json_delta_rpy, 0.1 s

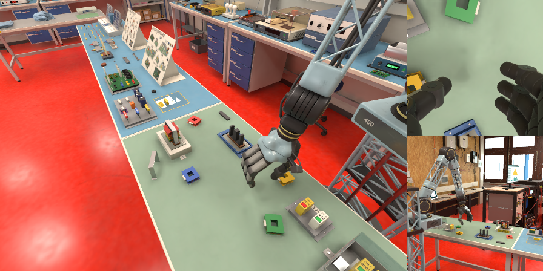R 562 -18 103, 23 -1 -97, 97 -11 23, 68, tips 0 -48 176, 30 44 178, 0 44 178, -30 44 178. Base. Camera 826 325 653, -15 -72 -68, -97 23 -3

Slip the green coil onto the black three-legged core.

{"arm": {"position": {"x": 1.1, "y": 24.5, "z": -6.1}, "rotation": {"roll": 0.6, "pitch": 2.0, "yaw": -1.8}}}
